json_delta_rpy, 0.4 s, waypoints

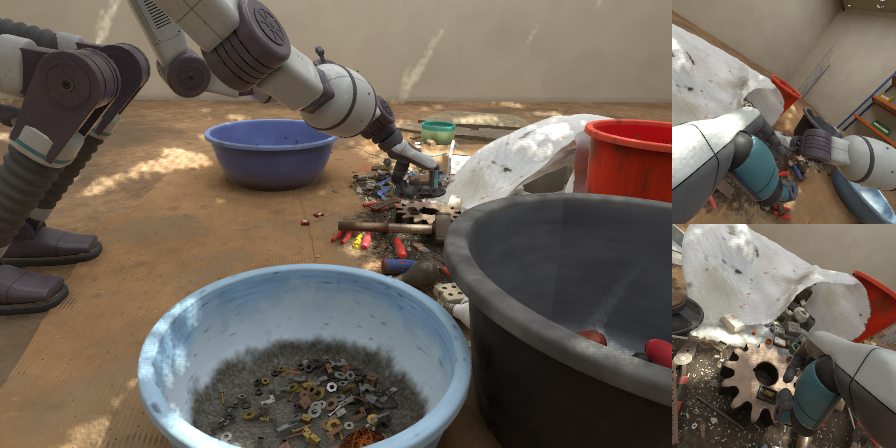R 892 205 87, 5 0 -100, 99 -13 5, 3, tips 24 42 133, 27 75 135, 9 55 93. L 728 372 297, -26 -89 -37, -96 28 0, 30, tips 21 -23 153, 22 -93 155, 9 -54 93. Camera 548 -975 512, 10 92 -38, 99 -10 2

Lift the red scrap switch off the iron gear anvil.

{"right": {"position": {"x": -1.2, "y": 11.0, "z": -22.2}, "rotation": {"roll": 0.0, "pitch": 0.0, "yaw": 1.2}, "thumb": {"thumb_x": -0.1, "thumb_y": 0.5, "thumb_z": 0.5}, "index": {"index_x": -0.3, "index_y": -0.5, "index_z": 0.3}, "middle": {"middle_x": -0.8, "middle_y": 0.0, "middle_z": 0.3}}, "left": {"position": {"x": 0.0, "y": -0.1, "z": 0.0}, "thumb": {"thumb_x": -0.1, "thumb_y": -0.1, "thumb_z": 0.0}, "index": {"index_x": -0.2, "index_y": 0.2, "index_z": 0.2}, "middle": {"middle_x": -0.3, "middle_y": -0.1, "middle_z": 0.3}}}
